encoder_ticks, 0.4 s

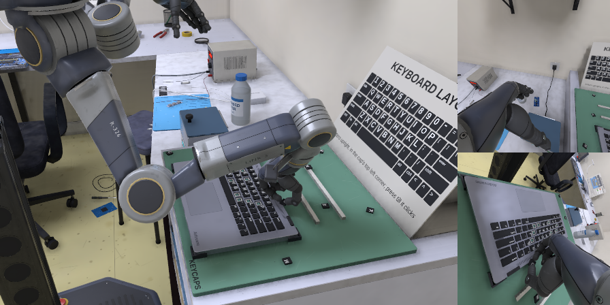R joints 59 42 -44 75 57 -109 -123, 454 -374 44, 30 -12 -95, -35 91 -23, 4, tips 19 32 107, 19 58 108, 6 44 65, -10 42 57, -21 41 52. L joints -62 84 71 127 -54 -95 -20, 451 137 283, 16 -48 -86, -91 -41 6, 96, tips 15 12 123, 21 -106 124, 4 -106 125, -13 -107 122, -28 -104 102. Torso joints 663. Base. Camera 46 -962 607, 36 77 -53, 90 -43 0
2722,2531,1544,2900,2698,808,649,4,19,32,107,19,58,108,6,44,65,-10,42,57,-21,41,52,1339,3001,2851,3490,1430,972,1820,96,15,12,123,21,-106,124,4,-106,125,-13,-107,122,-28,-104,102,663,0,0,2048

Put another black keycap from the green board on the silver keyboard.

2724,2629,1360,2857,2813,786,588,0,19,35,105,19,54,106,6,45,65,-10,42,57,-21,40,53,1340,3000,2853,3490,1432,973,1820,96,15,12,123,21,-106,124,4,-106,125,-13,-107,122,-28,-104,102,664,0,0,2048
